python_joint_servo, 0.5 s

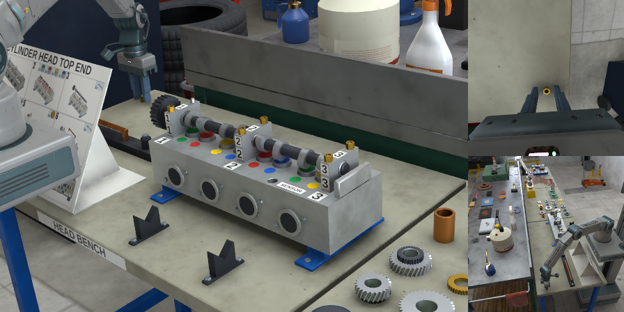R joints -25 71 5 61 -7 49 30, 643 310 17, 0 0 -100, -2 100 0, 32. Torso joints 600. Base. Camera -470 -1262 712, 61 67 -43, 71 -70 -9
arm.servo_j([-0.441, 1.232, 0.095, 1.057, -0.119, 0.854, 0.531])
arm.gripper.move(0.032)
torso.move(0.600)
base.move(0.000, 0.000, 0.000)

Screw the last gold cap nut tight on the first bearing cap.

arm.servo_j([-0.442, 1.234, 0.095, 1.054, -0.119, 0.856, 0.531])
arm.gripper.move(0.009)
